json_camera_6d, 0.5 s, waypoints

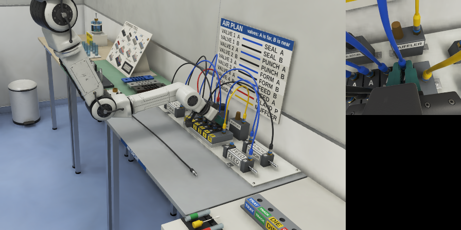R 208 30 1580, 66 44 61, 48 38 -79, 12. Base. Camera 1615, 5 -91 -42
{"arm": {"position": [0.208, 0.030, 1.580], "rotation": [0.581, -0.813, -0.041, 0.478, 0.381, -0.791], "gripper": 0.012}, "base": [0.000, 0.000, 0.000]}

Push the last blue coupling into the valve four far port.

{"arm": {"position": [0.203, 0.051, 1.587], "rotation": [0.604, -0.796, -0.018, 0.478, 0.380, -0.792], "gripper": 0.000}, "base": [0.000, 0.000, 0.000]}
